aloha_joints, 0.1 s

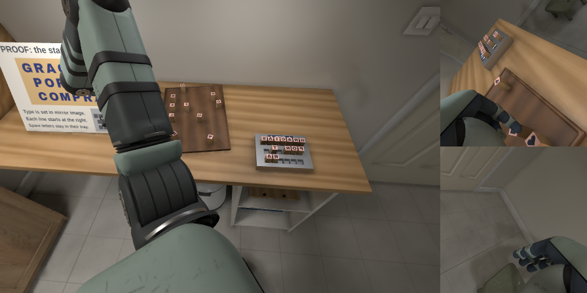R joints 169 65 38 136 82 1 -11, 398 -338 203, 0 0 -100, 94 -35 0, 81, tips 13 -10 103, 18 89 104, 3 90 105, -11 90 102. L joints 163 48 -103 107 -71 -36 -96, 141 529 71, 0 0 -100, -85 53 0, 12, tips 13 -22 105, 13 -57 105, 6 -36 63, -8 -34 55. Torso joints 717. Base. Head 58 54. Camera 90 63 580, 31 49 -81, 85 -53 0
[2.848, 0.841, -1.792, 1.859, -1.233, -0.637, -1.668, 0.15, 0.013, -0.022, 0.105, 0.013, -0.057, 0.105, 0.006, -0.036, 0.063, -0.008, -0.034, 0.055, 2.958, 1.138, 0.667, 2.365, 1.423, 0.016, -0.187, 1.00, 0.013, -0.010, 0.103, 0.018, 0.089, 0.104, 0.003, 0.090, 0.105, -0.011, 0.090, 0.102, 0.717, 0.000, 0.000, 0.000, 1.013, 0.949]

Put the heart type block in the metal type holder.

[2.854, 0.865, -1.806, 1.840, -1.234, -0.634, -1.677, 0.15, 0.013, -0.022, 0.105, 0.012, -0.057, 0.105, 0.006, -0.036, 0.063, -0.008, -0.034, 0.055, 2.958, 1.138, 0.667, 2.366, 1.423, 0.017, -0.188, 1.00, 0.013, -0.010, 0.103, 0.018, 0.089, 0.104, 0.003, 0.090, 0.105, -0.011, 0.090, 0.102, 0.717, 0.000, 0.000, 0.000, 1.011, 0.949]
